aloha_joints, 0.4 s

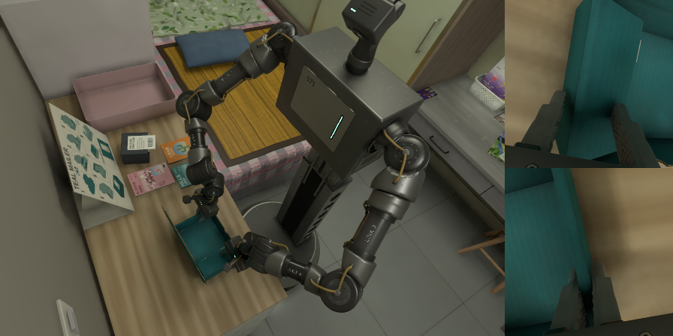R joints 52 16 -94 84 -59 -49 146, 467 -99 36, 28 0 -96, -1 -100 0, 9. L joints 50 29 -91 94 -42 -37 132, 471 110 60, 26 -27 -93, -4 -96 27, 46. Torso joints 928. Base. Camera 750 399 1227, -41 -40 -82, -82 56 14
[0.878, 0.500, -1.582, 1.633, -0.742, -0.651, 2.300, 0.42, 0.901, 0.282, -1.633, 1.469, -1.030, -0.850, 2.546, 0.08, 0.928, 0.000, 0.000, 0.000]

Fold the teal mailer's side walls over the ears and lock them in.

[0.884, 0.345, -1.608, 1.502, -0.957, -0.825, 2.445, 0.28, 0.898, 0.280, -1.635, 1.460, -1.020, -0.848, 2.543, 0.00, 0.928, 0.000, 0.000, 0.000]
